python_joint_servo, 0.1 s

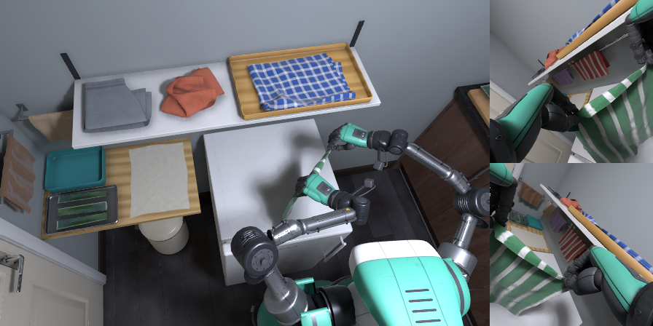R joints 112 47 -80 98 101 -47 3, 558 -30 340, 23 34 -91, 56 72 41, 0, tips 15 37 125, 21 51 126, 4 48 126, -13 47 122, -28 49 110. L joints 154 29 -107 124 83 -106 117, 425 108 339, 35 22 -91, -73 -54 -41, 0, tips 15 -35 126, 22 -49 125, 5 -49 125, -13 -47 121, -27 -49 109. Torso joints 236. Base. Camera 19 432 1360, 45 -13 -88, -19 -98 4
right.servo_j([1.951, 0.819, -1.399, 1.718, 1.771, -0.821, 0.053])
right.gripper.move(0.000)
right.move_thumb(0.015, 0.037, 0.125)
right.move_index(0.021, 0.051, 0.126)
right.move_middle(0.004, 0.048, 0.126)
right.move_ring(-0.013, 0.047, 0.122)
right.move_little(-0.028, 0.049, 0.110)
left.servo_j([2.688, 0.508, -1.869, 2.172, 1.454, -1.850, 2.035])
left.gripper.move(0.000)
left.move_thumb(0.015, -0.035, 0.126)
left.move_index(0.022, -0.049, 0.125)
left.move_middle(0.005, -0.049, 0.125)
left.move_ring(-0.013, -0.047, 0.121)
left.move_little(-0.027, -0.049, 0.109)
torso.move(0.236)
base.move(0.000, 0.000, 0.000)

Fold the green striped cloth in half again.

right.servo_j([1.971, 0.806, -1.372, 1.691, 1.791, -0.855, 0.049])
right.move_thumb(0.016, 0.050, 0.120)
right.move_index(0.020, 0.044, 0.123)
right.move_middle(0.005, 0.043, 0.124)
right.move_ring(-0.013, 0.046, 0.122)
right.move_little(-0.028, 0.050, 0.110)
left.servo_j([2.709, 0.505, -1.842, 2.134, 1.469, -1.870, 1.986])
left.move_thumb(0.016, -0.051, 0.121)
left.move_index(0.021, -0.041, 0.122)
left.move_middle(0.004, -0.047, 0.124)
left.move_ring(-0.013, -0.047, 0.122)
